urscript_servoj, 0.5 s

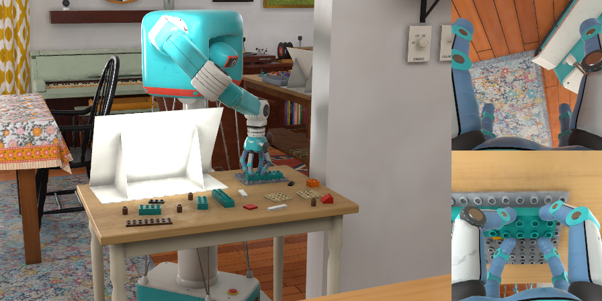R joints 55 45 -91 112 -125 69 88, 319 -191 776, 0 -2 -100, -100 5 0, 38, tips 0 -24 122, 27 0 122, 0 27 122, -28 0 122. L joints -39 6 3 48 61 -14 98, -131 349 477, 7 -3 -100, 97 -22 8, 126, tips 0 73 123, 73 0 123, 0 -73 123, -73 0 123. Torso joints 512. Base. Camera 1049 -2120 1339, -39 89 -23, 92 40 0
servoj([0.9577, 0.7897, -1.5930, 1.9474, -2.1768, 1.2080, 1.5428]) # right
rq_move(178) # right
set_thumb([0.000, -0.024, 0.122]) # right
set_index([0.027, 0.000, 0.122]) # right
set_middle([0.000, 0.027, 0.122]) # right
set_ring([-0.028, 0.000, 0.122]) # right
servoj([-0.6799, 0.1069, 0.0484, 0.8437, 1.0732, -0.2513, 1.7113]) # left
rq_move(0) # left
set_thumb([0.000, 0.073, 0.123]) # left
set_index([0.073, 0.000, 0.123]) # left
set_middle([0.000, -0.073, 0.123]) # left
set_ring([-0.073, 0.000, 0.123]) # left
set_torso([0.512])
set_base([0.000, 0.000, 0.0000])

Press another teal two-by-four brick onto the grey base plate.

servoj([0.9382, 0.7700, -1.6008, 1.9046, -2.1920, 1.1877, 1.5287]) # right
rq_move(208) # right
set_thumb([0.000, -0.003, 0.111]) # right
set_index([-0.006, 0.000, 0.102]) # right
set_middle([0.000, -0.007, 0.103]) # right
set_ring([0.005, 0.000, 0.103]) # right
servoj([-0.6825, 0.1032, 0.0557, 0.8518, 1.0494, -0.2573, 1.7276]) # left
set_base([0.000, 0.000, -0.0002])
